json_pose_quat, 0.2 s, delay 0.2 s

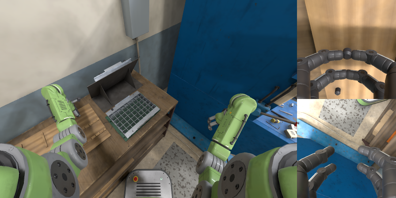R 385 -409 107, 0 0 -100, 22 97 0, 40, tips 18 -28 146, 18 28 147, -18 28 147, -18 -28 147. L 501 530 44, 0 1 -100, -79 -61 0, 9, tips 20 13 130, 18 -12 131, -18 -5 130, -18 5 130. Base. Head 0 53. Camera 98 11 778, 60 -1 -80, 0 -100 1
{"right": {"position": [0.385, -0.409, 0.107], "rotation": [0.002, -0.112, -0.994, 0.001], "gripper": 0.040, "thumb": [0.018, -0.028, 0.146], "index": [0.018, 0.028, 0.147], "middle": [-0.018, 0.028, 0.147], "ring": [-0.018, -0.028, 0.147]}, "left": {"position": [0.501, 0.530, 0.044], "rotation": [0.003, -0.897, 0.443, 0.001], "gripper": 0.009, "thumb": [0.020, 0.013, 0.130], "index": [0.018, -0.012, 0.131], "middle": [-0.018, -0.005, 0.130], "ring": [-0.018, 0.005, 0.130]}, "base": [0.000, 0.000, 0.000], "head": [0.000, 0.933]}

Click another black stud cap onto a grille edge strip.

{"right": {"position": [0.384, -0.410, 0.107]}, "left": {"position": [0.483, 0.464, 0.080], "rotation": [-0.001, -0.839, 0.544, 0.002], "gripper": 0.000, "thumb": [0.019, -0.005, 0.118], "index": [0.018, 0.016, 0.110], "middle": [-0.018, 0.021, 0.108], "ring": [-0.018, -0.021, 0.108]}}
